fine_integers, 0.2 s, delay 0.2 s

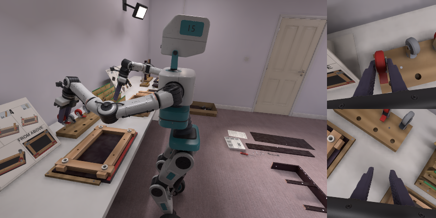R 486 -57 170, 31 15 -94, 43 -90 0, 40. L 684 241 110, 41 -4 -91, -12 -99 -1, 28. Base. Camera 3 999 569, 11 -92 -39, -99 -14 6
48582,-5672,16951,-29401,-6714,-5230,3967,68431,24086,10974,30520,-1833,6552,2772,0,0,0

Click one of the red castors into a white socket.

48565,-5663,16972,-29410,-6717,-5240,3967,60416,29170,11717,29281,-6356,6258,0,-3,8,-3
